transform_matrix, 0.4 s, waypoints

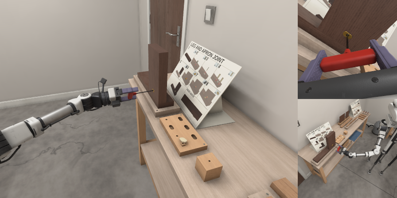R 854 301 89, 91 -42 1, -27 -57 78, 83. Base. Camera 410 -303 507, 57 64 -52, 74 -67 -2
matrix: 0.323 -0.271 0.907 0.854 0.708 -0.566 -0.422 0.301 0.627 0.779 0.009 0.089; gripper: 0.083
base: 0.000 0.000 0.000

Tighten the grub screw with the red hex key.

matrix: 0.321 -0.275 0.906 0.856 0.688 -0.590 -0.422 0.300 0.651 0.759 0.000 0.090; gripper: 0.070
